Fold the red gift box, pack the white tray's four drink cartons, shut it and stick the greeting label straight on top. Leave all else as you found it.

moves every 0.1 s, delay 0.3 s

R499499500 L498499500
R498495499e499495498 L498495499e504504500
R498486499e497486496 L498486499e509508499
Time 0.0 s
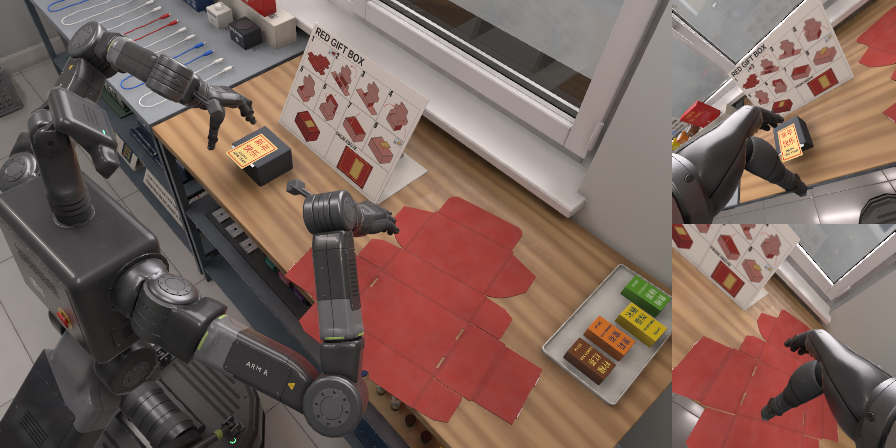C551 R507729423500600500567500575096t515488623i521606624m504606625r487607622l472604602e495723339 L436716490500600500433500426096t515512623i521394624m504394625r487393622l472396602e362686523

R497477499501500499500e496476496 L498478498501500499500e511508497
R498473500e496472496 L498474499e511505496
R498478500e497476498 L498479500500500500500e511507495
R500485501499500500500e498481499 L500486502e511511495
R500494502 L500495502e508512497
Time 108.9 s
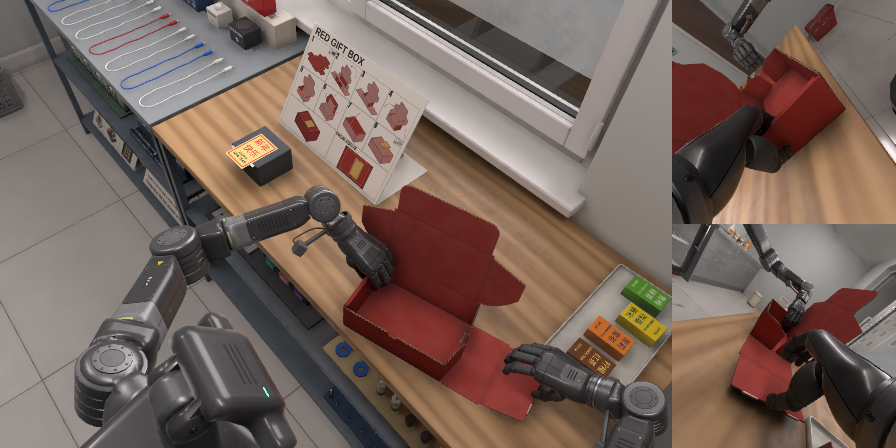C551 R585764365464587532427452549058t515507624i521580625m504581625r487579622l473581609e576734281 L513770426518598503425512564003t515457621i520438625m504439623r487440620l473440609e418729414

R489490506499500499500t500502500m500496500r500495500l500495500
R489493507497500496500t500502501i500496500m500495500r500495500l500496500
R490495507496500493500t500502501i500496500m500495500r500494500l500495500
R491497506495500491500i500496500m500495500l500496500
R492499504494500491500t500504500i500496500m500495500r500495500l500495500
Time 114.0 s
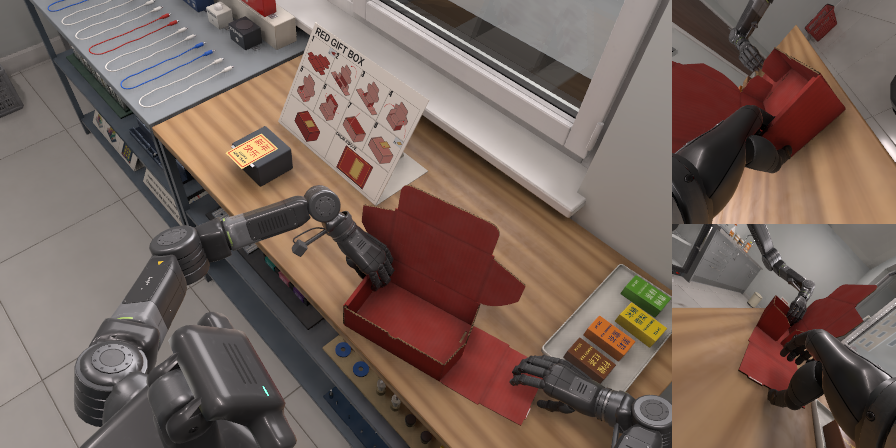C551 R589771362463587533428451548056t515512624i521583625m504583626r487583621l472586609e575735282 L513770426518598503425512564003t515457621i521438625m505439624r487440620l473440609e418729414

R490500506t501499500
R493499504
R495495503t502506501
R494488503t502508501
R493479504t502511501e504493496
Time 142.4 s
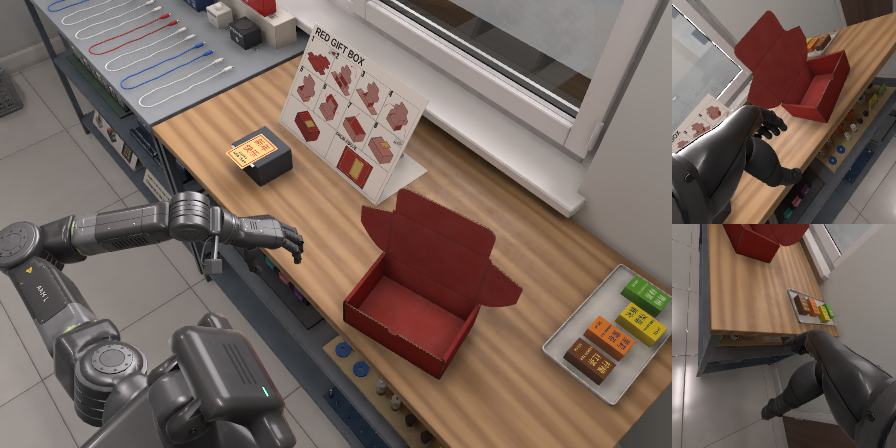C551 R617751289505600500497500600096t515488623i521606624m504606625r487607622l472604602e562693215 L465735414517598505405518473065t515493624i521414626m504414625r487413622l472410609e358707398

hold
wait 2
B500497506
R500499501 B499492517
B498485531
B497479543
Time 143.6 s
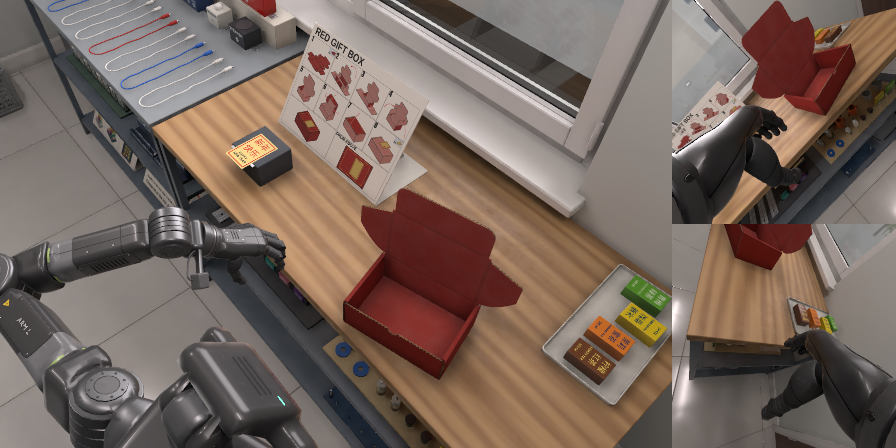C551 R624751306505600501483500598096t515488623i521606624m504606625r487607622l472604602e576693223 L456736408516598507410518460065t515493624i521414626m504414625r487413622l472410609e352707381

R500500501 B497461581
B496461580
B496463577
B496466572
B497469564
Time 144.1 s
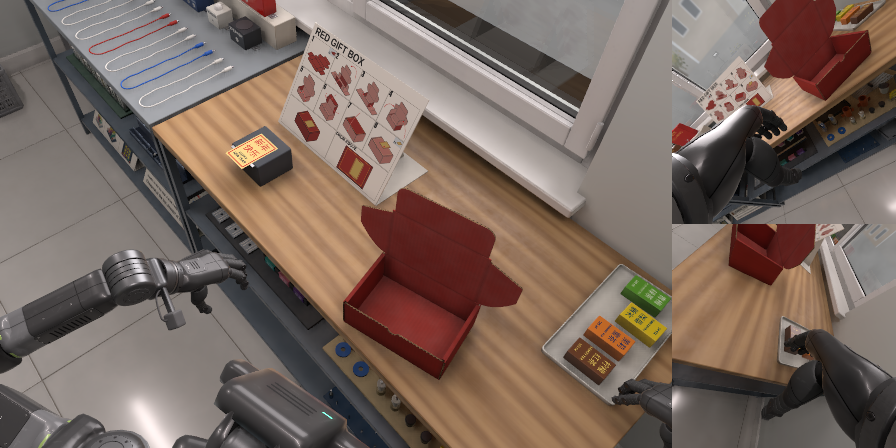C551 R629751345504600502454500589096t515488623i521606624m504606625r487607622l472604602e612693254 L439736392513598512426518435065t515493624i521414626m504414625r487413622l472410609e348707330

B497473556
B497478545
B497484535
B498490522
hold
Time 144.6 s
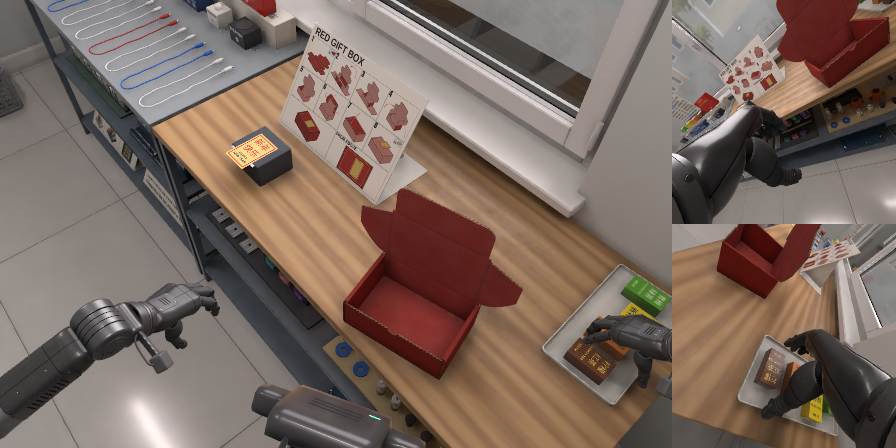C551 R626751372504600503436500577096t515488623i521606624m504606625r487607622l472604602e627693277 L430736378510598514442518421065t515493624i521414626m504414625r487413622l472410609e354707301

hold
hold
R498516500 B500500501
R497533500r500499500
R496542500
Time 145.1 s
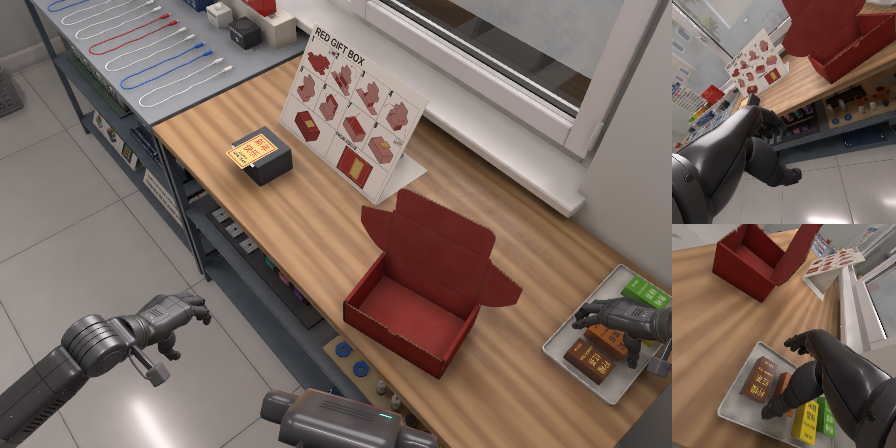C551 R624751379504600503432500573096t515488623i521606624m504606625r487607622l472604602e631693286 L428736374510598515446518418065t515493624i521414626m504414625r487413622l472410609e357707291

R497537500t500502501i500498501m500497500r500497500l500498501
R498530500
R499524500m500498500
R499514500
hold
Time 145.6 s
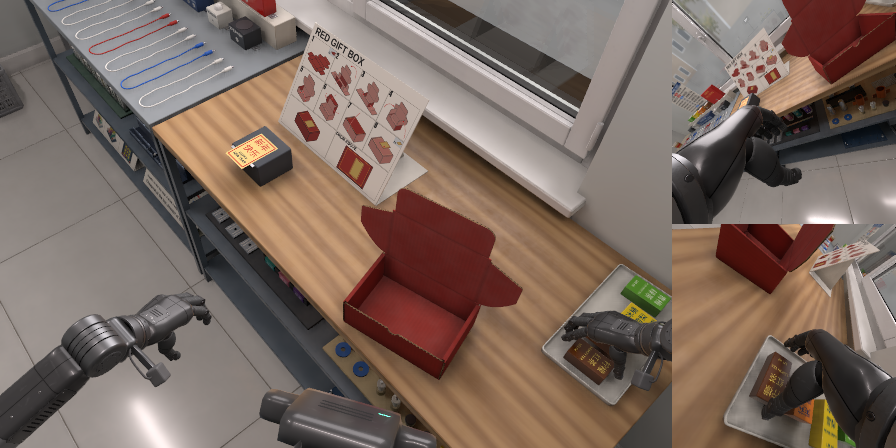C551 R623766379503600503432500573096t515489623i521605625m504605625r487605622l472603603e631695288 L428736374509598515446518418065t515493624i521414626m504414625r487413622l472410609e357707291

hold
Rt500504501i500496501m500498500r500498500
Rt500510501i500491501m500492500r500493500l500496502
Rt500513500i500487500m500488500r500489500l500493503
Rt500501500i500490499m500488500r500489500
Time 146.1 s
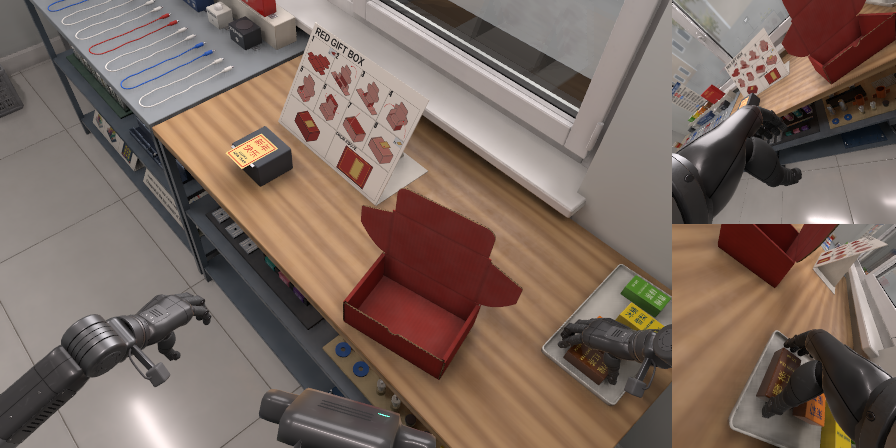C551 R623771379504600503432500573096t515491624i521603625m504604625r487603622l472602603e631696290 L428736374509598515446518418065t515493624i521414626m504414625r487413622l472410609e357707291

Rt500500501i500501500m500502500r500497500l500496502
Rt500512502i500500501m500503500
Rt500524502i499497502m500501500
Ri499492501m500497500r500498500
Rt500517500i499488501m500494500r501495500
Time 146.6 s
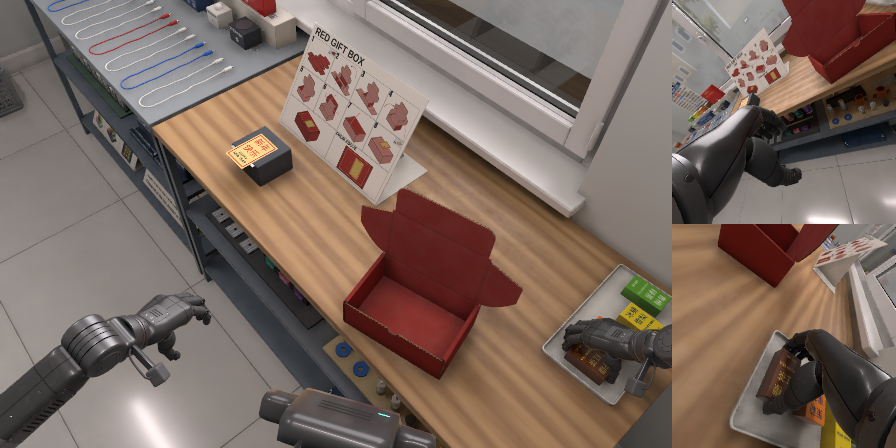C551 R623771379504600503432500573085t515495625i521595626m504595626r487594622l472595607e631696290 L428736374509598515446518418065t515493624i521414626m504414625r487413622l472410609e357707291

R499496501t500516500i500487501
R500491501
R500475500i500490501r500495500
R497459501m500496500
R485451506
R471453512
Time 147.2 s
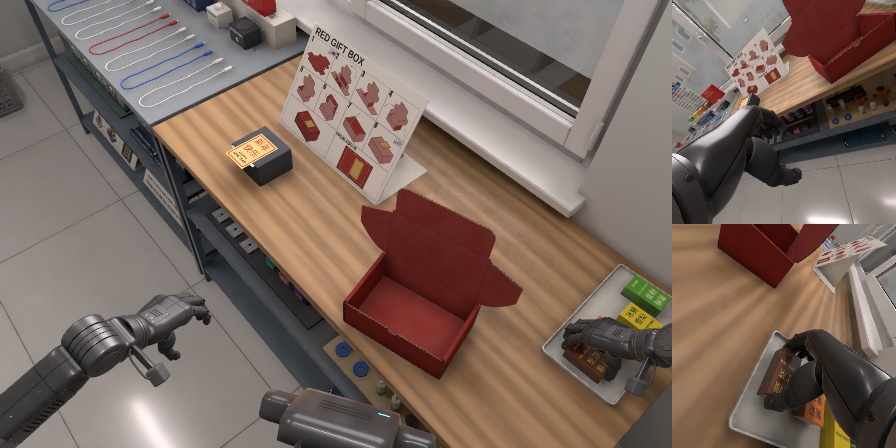C551 R623770379504600503432500573080t515500625i521595626m504596625r487595622l472595607e631696290 L428736374509598515446518418065t515493624i521414626m504414625r487413622l472410609e357707291

R458461518
R451470518
R447481507
R446489492
R448495475500501500500t499518501r501495501
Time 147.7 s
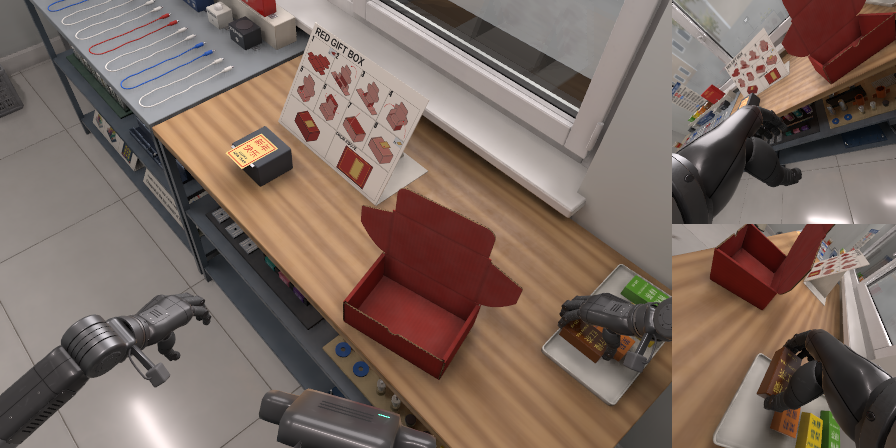C551 R614750383504600503432500573080t516500625i521595626m504595625r487595621l472595607e631694289 L428736373509598515446518418065t515493624i521414626m504414625r487413622l472410609e357707291

R451498465
R451499465500503500500
R452499473500505501500
R459499488500511501500t498518501r500497500e500503504
R470499501500517501500
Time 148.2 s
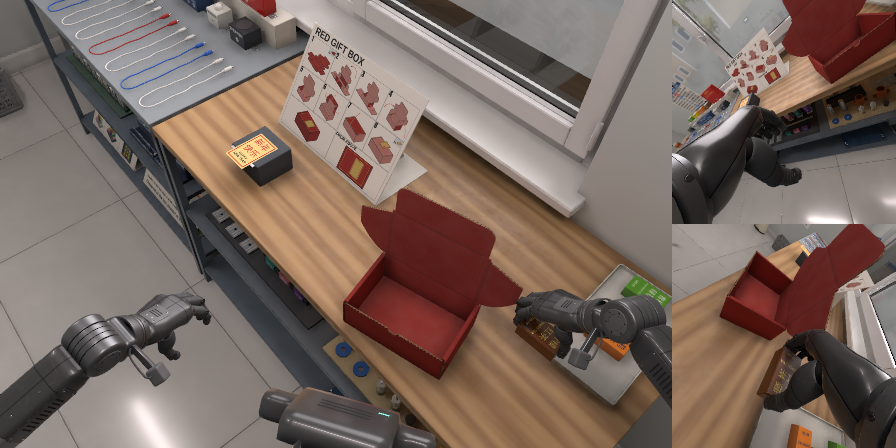C551 R588746375505600503433501574080t515500625i521595626m504595625r487595622l472595607e631691285 L428736374509598515446518418065t515493624i521414626m504414625r487413622l472410609e357707291

R478498509500520500500
R482498509500521500500
R484498509500522501500
R486498508500522501500
R486498508500522500500
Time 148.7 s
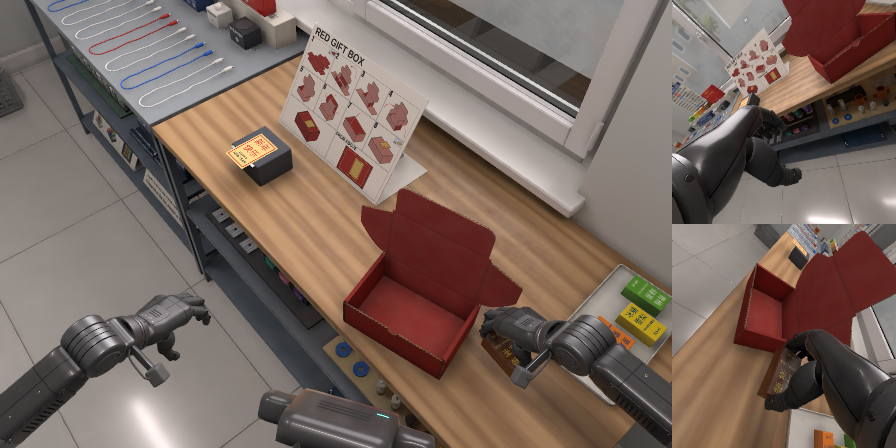C551 R572745372505600502451500587080t514500625i521595626m504596625r487595622l472595607e631695291 L428736374510598515446518418065t515493624i521414626m504414625r487413622l472410609e357707291

R485498509500521500500
R484499510500521500500
R483499512500521500500t501518501r501495500
R479499514500521500500
R475499517500521500500
